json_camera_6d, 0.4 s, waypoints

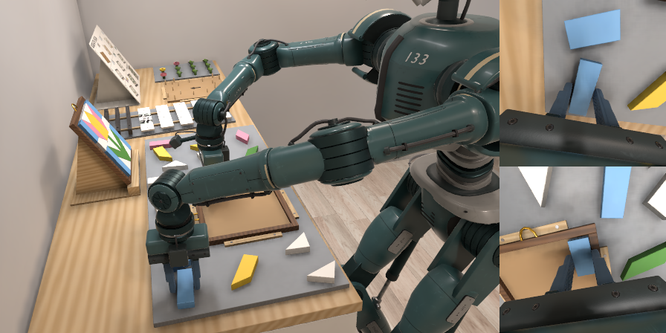R -97 58 1181, 0 89 45, -22 -44 87, 30. L -126 227 893, 5 89 46, 99 -11 10, 36. Base. Camera 645, -6 -88 -47
{"right": {"position": [-0.097, 0.058, 1.181], "rotation": [-0.976, 0.096, -0.195, -0.217, -0.440, 0.872], "gripper": 0.030}, "left": {"position": [-0.126, 0.227, 0.893], "rotation": [-0.135, -0.450, 0.883, 0.989, -0.109, 0.096], "gripper": 0.036}, "base": [0.000, 0.000, 0.000]}

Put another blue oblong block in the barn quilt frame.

{"right": {"position": [-0.099, 0.063, 1.184], "rotation": [-0.976, 0.095, -0.196, -0.218, -0.440, 0.871], "gripper": 0.001}, "left": {"position": [-0.126, 0.227, 0.893], "rotation": [-0.134, -0.451, 0.882, 0.990, -0.108, 0.095], "gripper": 0.000}, "base": [0.000, 0.000, 0.000]}
